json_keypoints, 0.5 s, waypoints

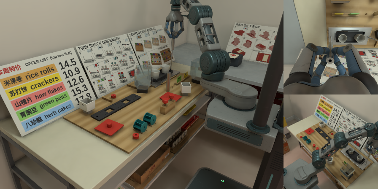R 599 -279 261, 0 0 -100, 71 70 0, 15, tips 0 -18 154, 16 0 155, 0 17 155, -18 0 155. Base. Camera -133 1082 607, 52 -72 -45, -81 -59 2
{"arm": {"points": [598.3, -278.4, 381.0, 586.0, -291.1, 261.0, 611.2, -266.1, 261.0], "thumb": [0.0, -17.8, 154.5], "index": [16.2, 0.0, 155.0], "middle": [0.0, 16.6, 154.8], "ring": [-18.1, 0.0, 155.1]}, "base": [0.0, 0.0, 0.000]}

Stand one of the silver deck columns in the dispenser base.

{"arm": {"points": [598.3, -278.1, 369.9, 591.2, -285.6, 249.9, 605.8, -271.1, 249.9], "thumb": [0.0, -1.8, 145.5], "index": [-11.8, 0.0, 135.2], "middle": [-1.0, -11.4, 135.8], "ring": [11.9, -1.0, 134.1]}}
